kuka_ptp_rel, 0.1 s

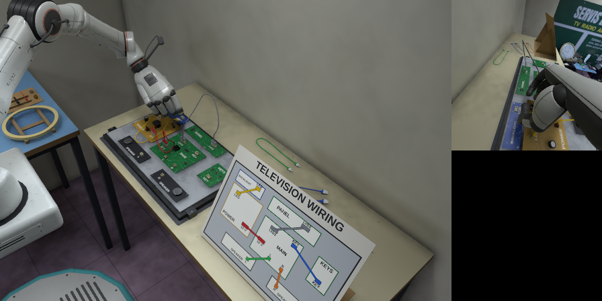R joints -31 57 73 160 -84 6, 717 182 89, 37 -9 -93, -18 -98 2, 10, tips 25 44 154, 25 89 156, 9 62 105, -14 57 93, -30 55 85. Torso joints 585. Base. Camera 105 -854 967, 47 58 -67, 78 -63 0

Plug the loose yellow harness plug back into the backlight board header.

PTP_REL {A1 0.01, A2 0.93, A3 -0.30, A4 -0.31, A5 0.64, A6 0.40}
GRIP(10.5)
